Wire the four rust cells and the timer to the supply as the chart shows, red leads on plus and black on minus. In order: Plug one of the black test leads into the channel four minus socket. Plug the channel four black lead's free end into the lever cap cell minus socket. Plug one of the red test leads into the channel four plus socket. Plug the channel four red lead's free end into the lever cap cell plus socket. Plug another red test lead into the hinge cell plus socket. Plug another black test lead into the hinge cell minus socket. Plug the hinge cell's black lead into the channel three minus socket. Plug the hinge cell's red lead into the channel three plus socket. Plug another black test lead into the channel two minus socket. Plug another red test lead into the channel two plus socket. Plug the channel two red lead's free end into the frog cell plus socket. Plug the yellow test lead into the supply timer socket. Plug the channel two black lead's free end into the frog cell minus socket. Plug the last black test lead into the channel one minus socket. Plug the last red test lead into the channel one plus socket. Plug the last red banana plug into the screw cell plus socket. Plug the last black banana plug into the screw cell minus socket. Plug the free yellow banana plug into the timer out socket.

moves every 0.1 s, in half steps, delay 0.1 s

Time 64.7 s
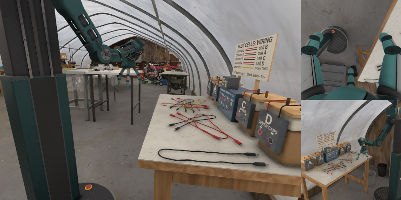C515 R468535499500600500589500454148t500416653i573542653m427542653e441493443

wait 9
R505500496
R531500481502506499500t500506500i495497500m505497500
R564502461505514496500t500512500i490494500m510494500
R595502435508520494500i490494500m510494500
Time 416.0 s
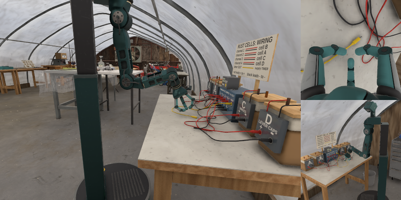C515 R560571469543585469484473405025t500479636i518510637m482510637e469530479

R515512487500502500500
R530524477
R536526475
R533524477
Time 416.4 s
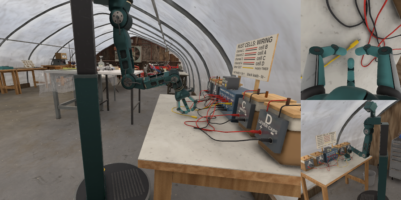C515 R565574466542585468483473405025t500479636i518510637m482510637e472530478

R520522486
R505522496
R500518500
R498514501
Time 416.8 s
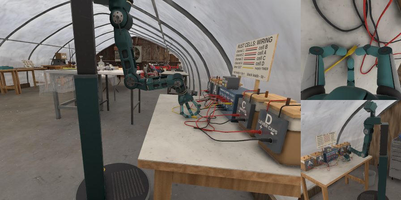C515 R568579463542585468483473405025t500479636i518510637m482510637e476529477

R500510500
hold
Rt500505500i495497500m504498500
R498510501500502500500
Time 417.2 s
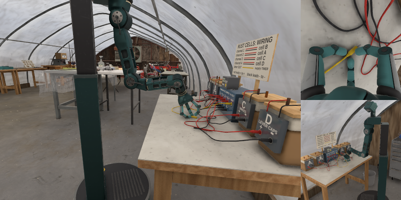C515 R568580463543585468483473405025t500480636i518510637m482510636e476529477

Rt500505500
R500508500t500504501i495497500m504498501
R500508500i495497500
Rt500504501i498499500m503498501
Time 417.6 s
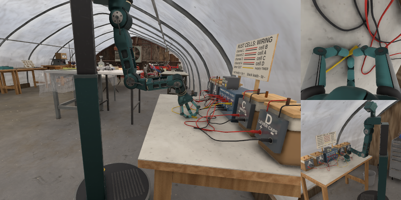C515 R568580463542585468482473405013t500486637i512507637m486508636e476529477

Rt500500499i501500500m504498500
Rt500500499m505497500
hold
Rm504498500
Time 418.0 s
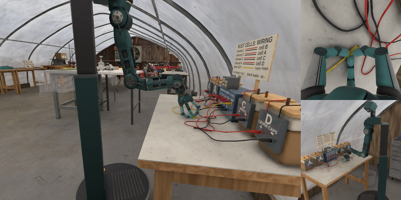C515 R568580463543585468482473405010t500486636i513507636m490506637e476529477

Rt500502499i497498498m502499498
Rt500504498i495497497m504498496
R501502502
R500492500
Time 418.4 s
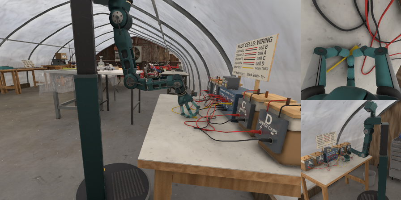C515 R568580463542585468482473405008t500487636i511506635m491505636e476529477

R500476500499500496500i498499500
R500460500495500491500t500504497i497498499m506497496
R498456501491500489500t500505497i497498498
R498460501491500489500i496498498m507496495
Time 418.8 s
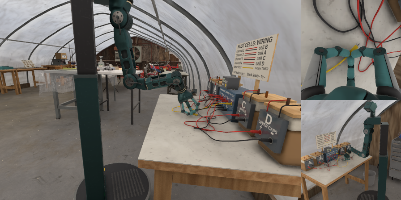C515 R568574463546582466481472406005t500488636i509505634m491505636e475530478

R498474501t500506497i496498498m508496495
R502490499497500497500
R502498499
hold
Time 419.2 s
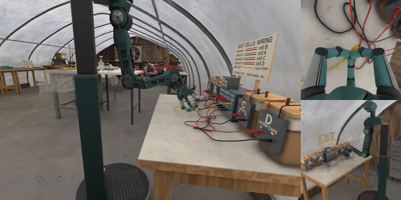C515 R568569463549579463480469407002t500489636i506504633m491505637e472530478

Rt500506497i497498499m508495494
R500488503
R502464509
R511438519498496501500
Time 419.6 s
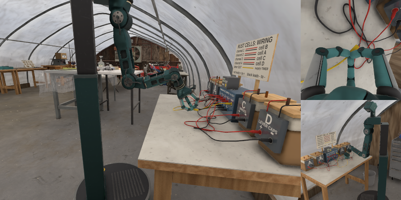C515 R568567463549579463480469407002t500489637i506503633m491505637e472530478

R524416532497492503500
R543410545491484502500t500507496i496498498m510494493
R562420557487474503500t500507495i495497497m511494492
R576432564483468504500i496498498m510494493
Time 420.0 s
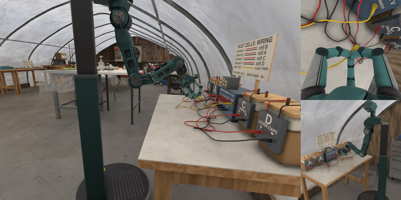C515 R575549471552577464489464407002t500489637i506503634m491505637e482528479

R584440568483464504500t500507495
R587446565484464503500t500508495i495497497m511494492
R587452562484468500500t500509494i494496496m512493491
R581470546487476500500i493496495m513493490
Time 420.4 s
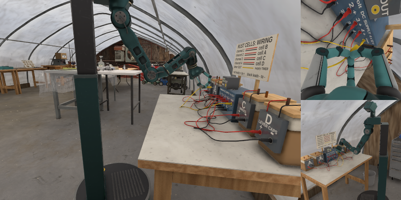C515 R594536486559574469514452413001t500490637i506503634m491505638e503519483

R572494520493486501500
R554506501499494498500
R530506495500498497500
R513502497
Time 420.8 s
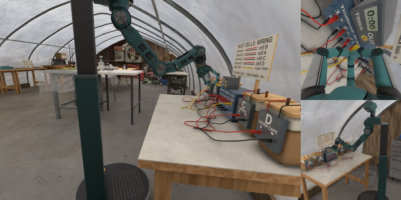C515 R608535490562573470522448417001t500490637i505503634m491505638e516510486

R504498499t500507495i496498497m510494492
R502500499
hold
hold
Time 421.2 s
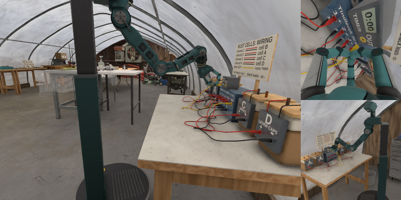C515 R610535490562573471522448417001t500490637i505503634m491505638e517509486

hold
hold
R507500499
R514500498
R514500498
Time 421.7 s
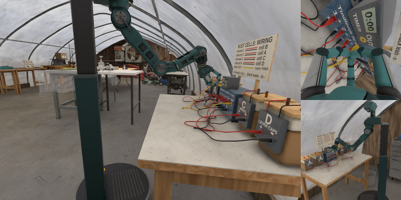C515 R610535490562573471522448417001t500490637i505503634m491505638e517509486

R513500500
R512498498
R512496498
R512496498
